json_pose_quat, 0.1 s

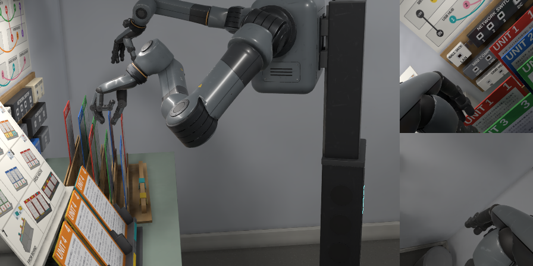R 723 -394 357, 0 0 -100, 91 -42 0, 96, tips 17 -13 122, 29 106 123, 6 107 125, -18 107 121. L 515 204 297, 15 17 -97, -91 -36 -20, 14, tips 16 -31 124, 25 -62 125, 6 -62 124, -13 -40 66. Base. Camera -176 1572 689, 29 -92 -28, -96 -29 -4
{"right": {"position": [0.723, -0.394, 0.357], "rotation": [0.001, 0.842, 0.539, 0.000], "gripper": 0.096, "thumb": [0.017, -0.013, 0.122], "index": [0.029, 0.106, 0.123], "middle": [0.006, 0.107, 0.125], "ring": [-0.018, 0.107, 0.121]}, "left": {"position": [0.515, 0.204, 0.297], "rotation": [0.112, -0.825, 0.554, -0.015], "gripper": 0.014, "thumb": [0.016, -0.031, 0.124], "index": [0.025, -0.062, 0.125], "middle": [0.006, -0.062, 0.124], "ring": [-0.013, -0.040, 0.066]}, "base": [0.000, 0.000, 0.000]}

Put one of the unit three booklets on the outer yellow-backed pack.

{"left": {"position": [0.522, 0.176, 0.287], "rotation": [0.130, -0.823, 0.552, -0.022]}}
